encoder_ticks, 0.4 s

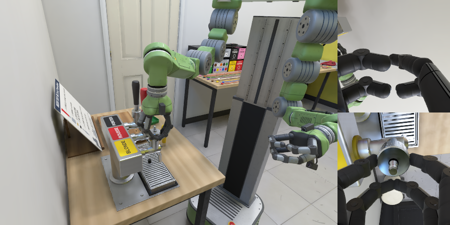R joints -14 41 27 39 128 137 -16, 645 -53 245, -1 0 -100, -93 37 0, 34, tips 19 -25 146, 18 25 146, -18 5 142, -18 -5 142. L joints 40 -8 -5 124 92 -80 -151, 522 282 293, 92 -36 -16, 40 85 35, 0, tips 0 0 147, 18 -11 108, -18 -11 108, -18 11 108. Torso joints 832. Base. Camera 1010 352 605, -64 -62 -45, -71 70 4
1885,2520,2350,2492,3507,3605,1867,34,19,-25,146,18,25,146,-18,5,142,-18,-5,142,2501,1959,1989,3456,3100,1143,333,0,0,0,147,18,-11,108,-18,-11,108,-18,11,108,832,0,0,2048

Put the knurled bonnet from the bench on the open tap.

1900,2585,2227,2555,3500,3614,2465,19,18,6,132,18,-18,123,-18,-23,123,-18,23,123,2502,1960,1989,3455,3100,1142,333,0,0,0,147,18,-12,109,-18,-12,108,-18,11,109,832,0,0,2048
